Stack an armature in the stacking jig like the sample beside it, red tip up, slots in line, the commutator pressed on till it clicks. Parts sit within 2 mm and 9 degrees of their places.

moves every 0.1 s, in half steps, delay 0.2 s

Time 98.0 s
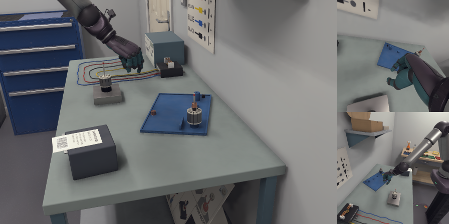C525 R470591528508597524595500468011t515528624i516564625m507543573r490540565l479539559e393476480

R646502498m500500501r500500501l500500501e585572481
R646502498504500498500t500502500m500500502r500500502l500500501e585580479
R646504496504502498500i500499500m499500500r499500500e583590479
R644510498506502496500t499500500i500501500m500500501r500500501e581602481
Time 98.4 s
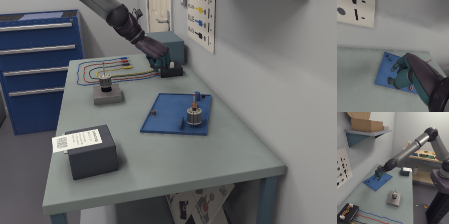C525 R491591528509596526595500467009t515530624i515563625m507543573r490540565l479539559e407486477

R632524497t500502500i500499500m500500499r500500499
R610544497r500500498l500500499
R582562497m500500498l500500498
R552574498t500499500m500500502r500500501l500500501
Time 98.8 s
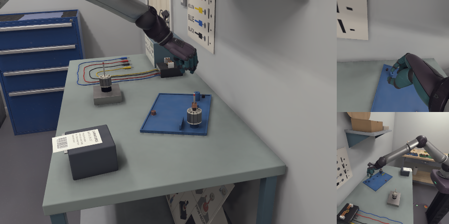C525 R517594528510595528594500467007t515531624i516563625m507543573r490540565l478539559e420502473

R530572499
R512560499
R504540500
hold
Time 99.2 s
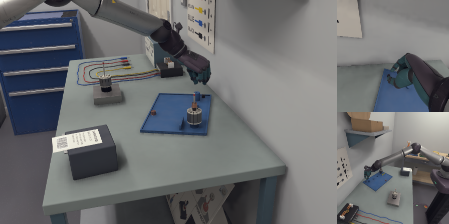C525 R526604528510595529594500467006t515532624i516562625m507543574r490540565l478539559e427517475

hold
hold
hold
R503508494
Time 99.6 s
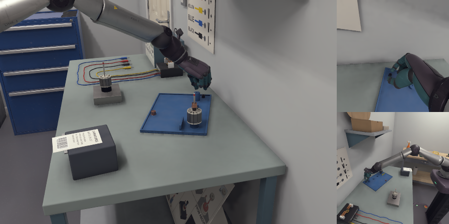C525 R527609528511595529594499467007t515531624i516562625m507543575r490540566l478539560e428520476

R509516491
R511526489
R509526491
R503528494
R502524496t500505500i500497500
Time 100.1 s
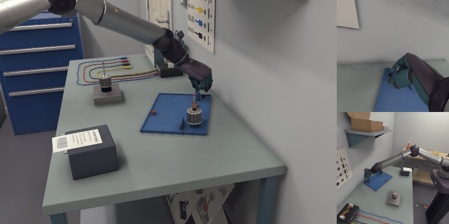C525 R528611527511595529594499467007t515531624i516562625m507543575r490540566l478539560e429523476

R500516498
R498510498i500497500
Rt500504500i500496500
Rt500501500i500501500
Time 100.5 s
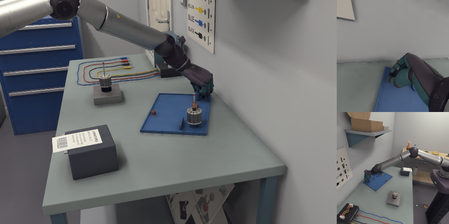C525 R529616527511595529594499467003t515534624i516560625m507543575r490540566l478539560e429526477

R498502498t500504499i500497499m500500498r500500499l501500498
Rm500500497r500500497
Rt500505499i501495499m500500497l501500497
Rm500500497r500500497
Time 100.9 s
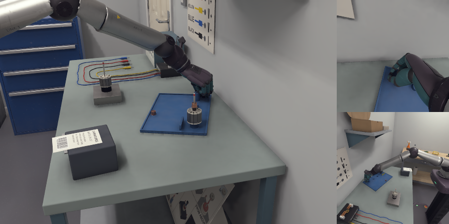C525 R529616527511595529594499467002t515535625i516560625m507543574r490540566l478539560e429526477

R498494498m500500497l500500498
R498480498m500500497r500501498l500501498
R498456498
R496426498
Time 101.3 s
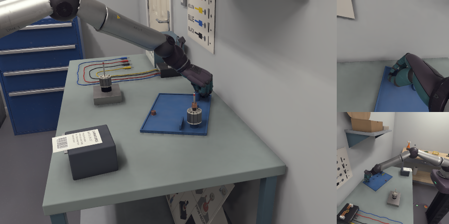C525 R529616527511595529594499467001t515536625i516559625m507544570r490540562l479539556e429526477

R486402499502502500500e488438481
R472384500500506500500e476418482
R448382500500512500500
R422388505500514500500
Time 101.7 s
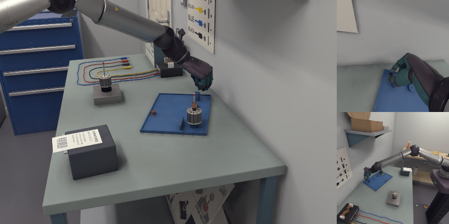C525 R529607527511595529594499466000t514536625i516559625m507544569r490541561l479540555e428520475

R396408507500516500500
R374432507500518502500
R360456506500518502500
R352474506500520502500t502504499e416412523
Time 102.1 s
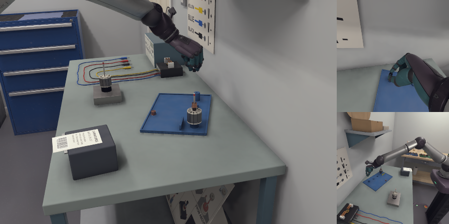C525 R518589528514595528592499460000t514536625i516559625m507544569r490541561l479540555e420502474

R350484507500518502500e418424523
R348490507498518500500e419434521
R348492507498518500500
R346492509500520500500
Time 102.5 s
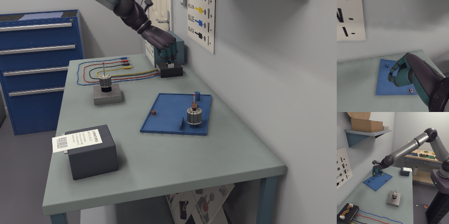C525 R499583529516595527588499452000t515536625i516559625m507544569r490541561l479540555e406486478

R346492509500520502500
R346492509500518502500
R348494509498518502500
R352494506498518502500e440472505
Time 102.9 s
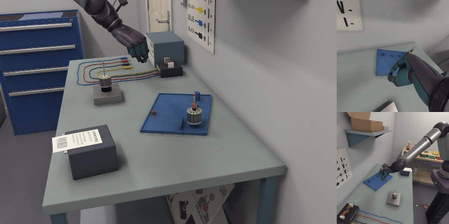C525 R472582531519595525581499442000t515536625i516559625m507544569r490541561l479540555e393476481

R364494507498514502500e450478502
R382494506500510500500e458482498
R406496504
R430498504
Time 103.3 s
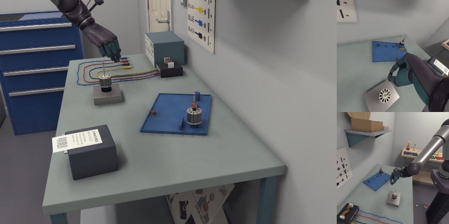C525 R451581532521595523576499435000t515536625i516559625m507544569r490541561l479540555e382471482

R456498500
R476498500
hold
hold
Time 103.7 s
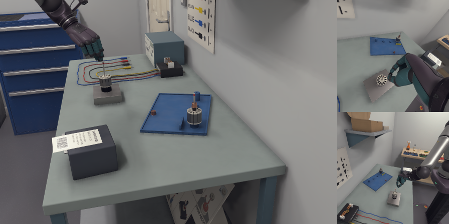C525 R436580533522595523574499433000t515536625i516559625m507544569r490541561l479540555e377469482

hold
hold
R507500507
R513500517
R520502522
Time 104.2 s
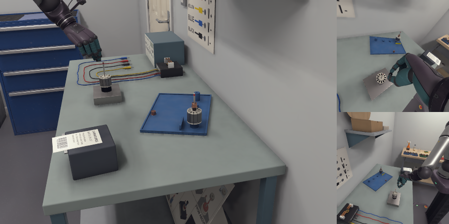C525 R434580533522595523574499433000t515536625i516559625m507544569r490541561l479540555e377469482

R520502522
R513504515
R507504507
R500506500
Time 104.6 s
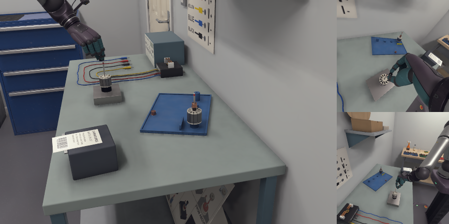C525 R437580537521595522574499433000t515536625i516559625m507544569r490541561l479540555e379471484

R500508498
R500510498
R500512498
R498516498
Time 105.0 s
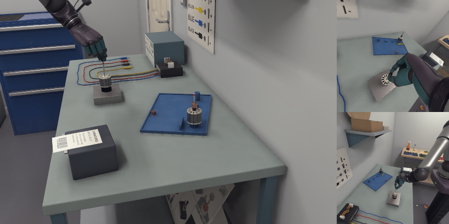C525 R438581538522595522574499433000t515536625i516559625m507544569r490541561l479540555e380472485

R498522496
R498532496
R500542496
R500546498
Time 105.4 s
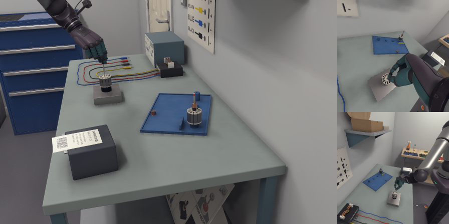C525 R438584538522595523574499433000t515536625i516559625m507544569r490541561l479540555e380473487

R498546498
R498538498
R498528498i500498499
R500516498t500501500i500499500
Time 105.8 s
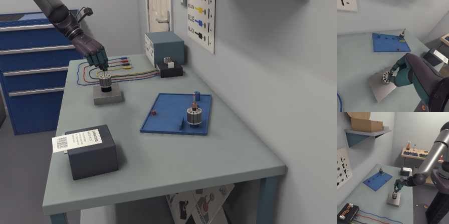C525 R438591538522595523574499433000t515536625i516559625m507544569r490541561l479540555e383476491

R500508498t500499500i500501500
Rt500496500i500503500
Rt500496500i500504500
hold
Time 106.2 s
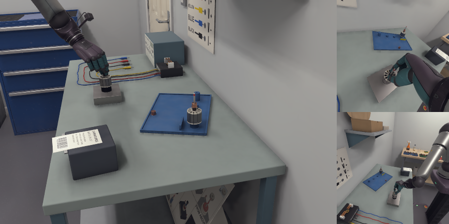C525 R438595538522595523574499433001t515536625i516560626m507544569r490541561l479540555e384478493

Rt500497500i499501500m500500502r500500502l500500502
Rm500499503
Rt500499500m500499503
R493494493m500500502r500500502l500500502
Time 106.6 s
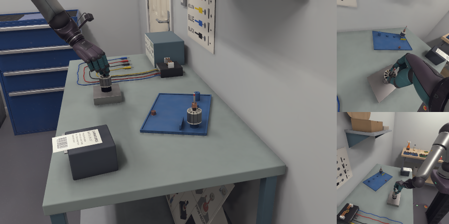C525 R438595538522595523574499433008t515531625i516563625m507543570r490541562l479540556e384478493

R487488483m500500502
R479478468t500498500i500503500r500500502
R478468448m499501502l500499501
R496466432i500502500r500499501
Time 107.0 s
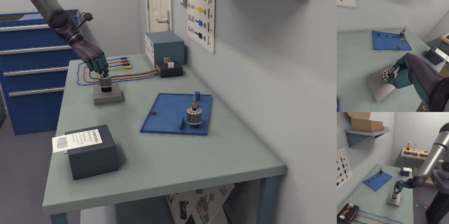C525 R438595537522595523574499433008t515530625i515563625m507543572r490541564l478540558e383477493

R528474425r500499501
R554488431500508502500e517490464
R567496440498524504500
R570500450499536506500
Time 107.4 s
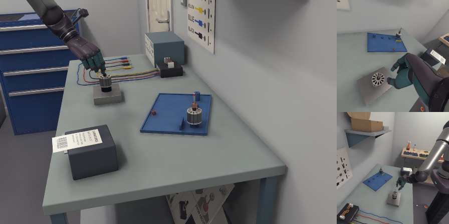C525 R437590529522595523574499433012t515528625i515566625m506544574r490540566l478539559e380472486

R568502454497546506500
R569502456497548506500
R569502456499548506500
R568502454499548506500
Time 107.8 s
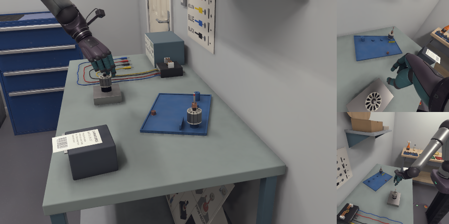C525 R449590519523596517559500420012t515528625i515566625m506544574r490540566l478539559e385473484

R568502454499548506500
R569502456497548506500
R569502456499548506500
R569502456499548506500
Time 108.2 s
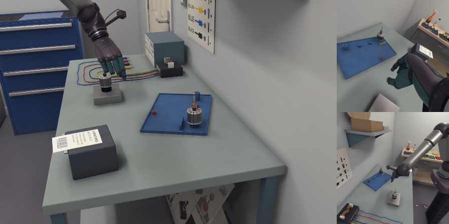C525 R461591512523597510536501407012t515528625i515566625m506544574r490540566l478539559e393478485

R569504456499548506500
R569508456499548506500e564560501
R569514456499548506500e568570498
R565526458499542506500
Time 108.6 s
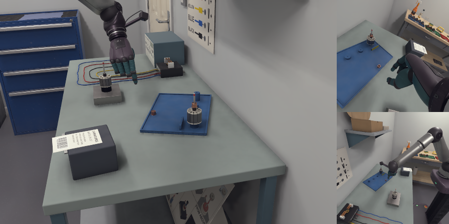C525 R472591505521598503509501400012t515528625i515566625m506544574r490540566l478539559e401486486

R561542461498532504500
R549558466498522502500
R536570473
R523570482
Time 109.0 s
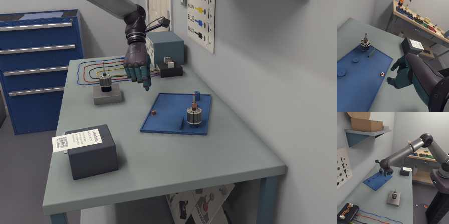C525 R482596498518598497487500401012t515528625i515566625m506544574r490540566l478539559e412497486

R511558489
R503538494
R500520496
hold
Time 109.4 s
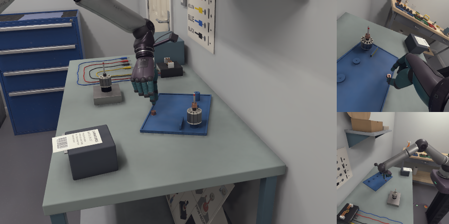C525 R486607496517598496483499401012t515528625i515566625m506544574r490540566l478539559e417506487

hold
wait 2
R494506495
R489516491
R487524491
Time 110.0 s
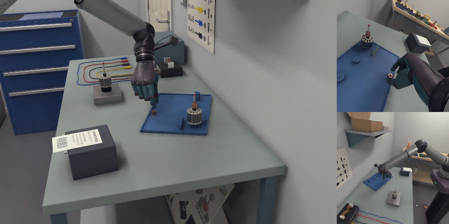C525 R486609496518598496483499401012t515528625i515566625m506544574r490540566l478539559e418508488

R489528493
R494528495
R496524496t500507500i500495500
R498518496
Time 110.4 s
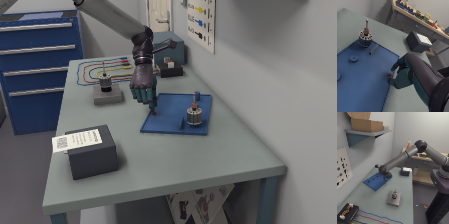C525 R485612495517598496483499401012t515528625i515566625m506544574r490540566l478539559e418508488

Rt500507500i500495500
Rt500502499i500496500
Rt500505498i500495499m500500499r500500499
Ri501496498m500500497r500500497l501500498
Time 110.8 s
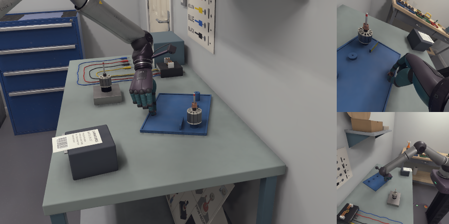C525 R485615495518598496483499401004t515534625i515562626m506544574r490540566l478539559e419510488

Rt501507498i501495498
Rm500500497r500500497l501500497
Rt500506499m500500497r500501498
R500492498l500501498
R500478498
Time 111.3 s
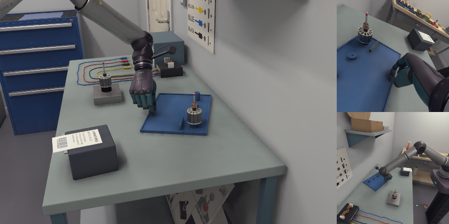C525 R485616495517598496483499401003t515535624i516560625m506544571r490540563l479539557e419510488

R498454498e495474486
R496426500
R490408503500492500500
R485402507500480500500
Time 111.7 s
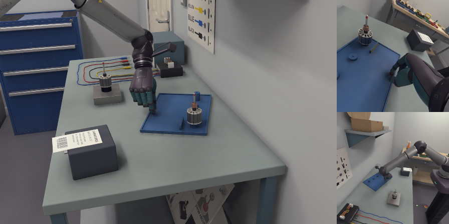C525 R485614495518598496483499401003t515535625i516561625m506544569r491541561l479540555e418509488

R475404514500468502500
R466410521500458502500
R456420530500452500500
R445432537500450500500
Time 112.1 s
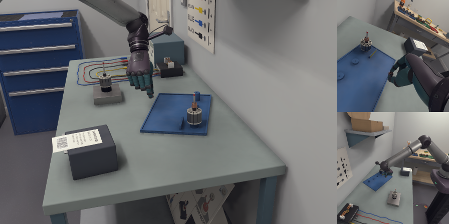C525 R483599496518598498492499400003t515535625i516561625m506544569r490541561l479540555e413497485

R437444543500450500500e438432481
R432456548500450500500
R428468550500450500500
R424478555500450500500
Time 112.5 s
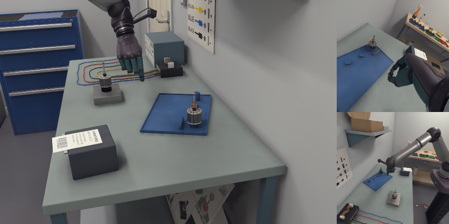C525 R475587502517598503519499402002t515535625i516561625m506544569r490541561l479540555e402484483

R422484555500450500500
R422488555500450500500
R424490555500450500500
R424492555500450502500
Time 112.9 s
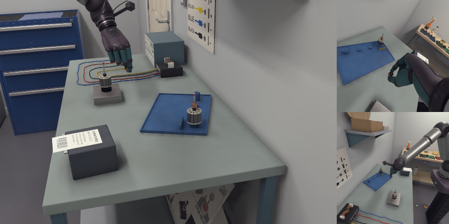C525 R463583511516598507545499411002t515535625i516561625m506544569r490541561l479540555e393477481

R424492555500450502500t501505499m500500499r499500499
R422490555502450500500
R424490555502458500500
R424490555502472500500e476490500
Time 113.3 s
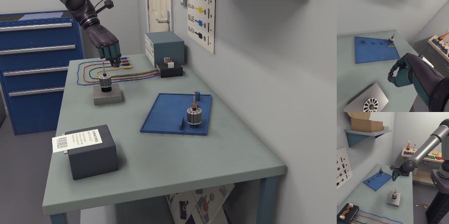C525 R451581521513599511568499427003t515535625i516561625m506544569r490541561l479540555e385472480

R434492548
R447494539
R466496523
R481496512
